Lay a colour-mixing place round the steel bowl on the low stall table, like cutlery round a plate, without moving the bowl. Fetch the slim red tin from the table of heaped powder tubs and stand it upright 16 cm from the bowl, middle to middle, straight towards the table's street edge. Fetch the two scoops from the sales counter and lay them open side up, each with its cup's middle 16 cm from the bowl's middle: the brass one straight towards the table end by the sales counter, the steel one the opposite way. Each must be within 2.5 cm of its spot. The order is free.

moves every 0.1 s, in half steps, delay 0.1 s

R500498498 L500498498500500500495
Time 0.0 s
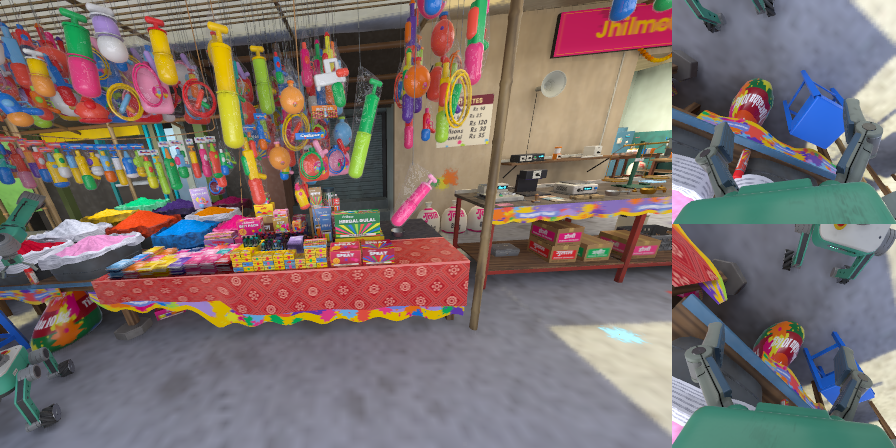C518 R000656590500600500425500434116e000536615 L000641554500600500425500434116e000525503

L496500500508484499500
L488502503520458500489
L482502503528442498500
L480504502530436498486
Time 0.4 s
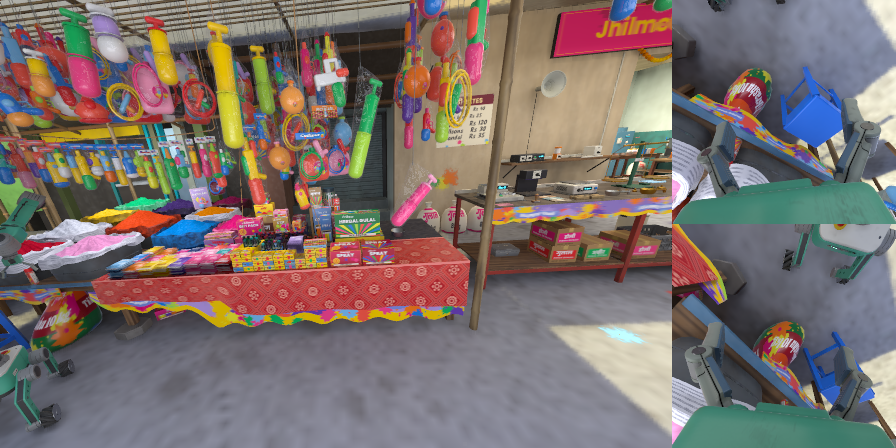C518 R000657590500600500425500434116e000536615 L000641555500600509439507421107e000525502

L478504504532436499500
L479504506532436499495
L480502504532436499500
L480502504530436498494
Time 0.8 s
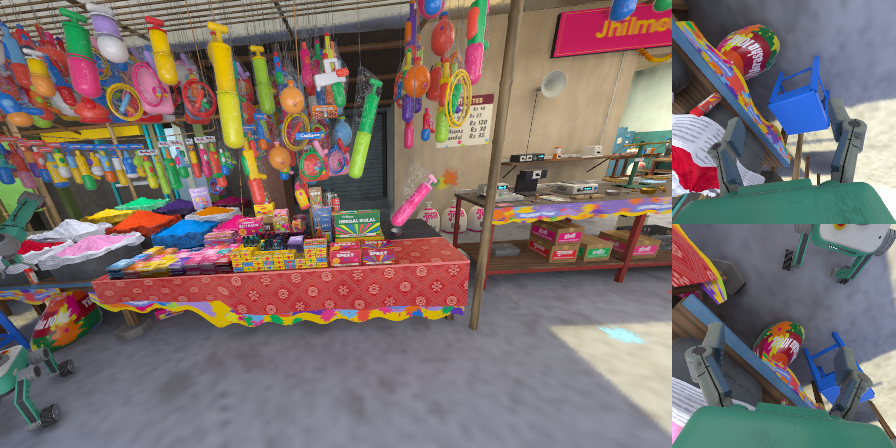C518 R000657590500600500425500434116e000536615 L000643556492595529481527406095e000523498

L480504504530438498500
L480504504530438498495
L480504502532438497500
L480504502532438497495
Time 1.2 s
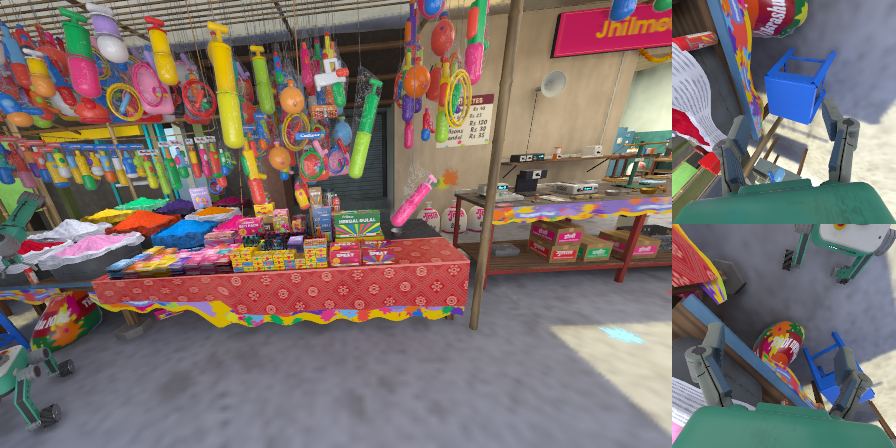C518 R000657590500600500425500434116e000536615 L000644558476588542523547415084e000524495

L478506502535440493500
L480510504537446487497
L480512504544452481500
L482516505548456478496
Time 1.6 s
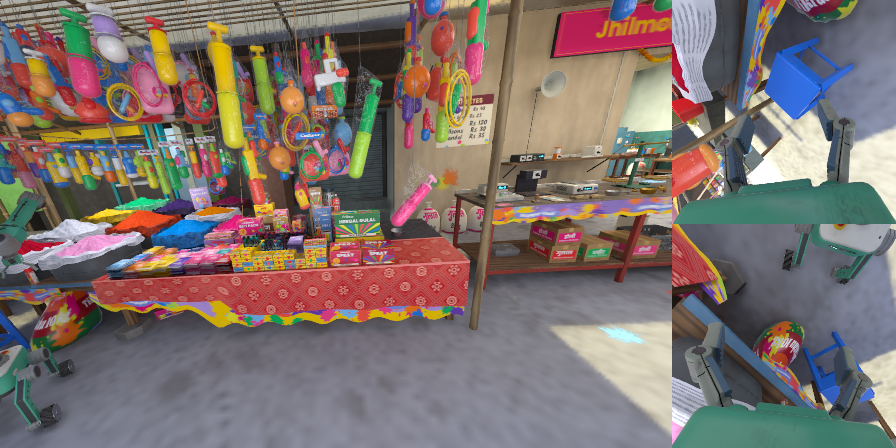C518 R000657590500600500425500434116e000536615 L000646559463578550557562446076e000530488

L480516504550460474500
L480516504552462472496e406618416
L480516504554464472500e424624422
L481516507556464474497e441626433
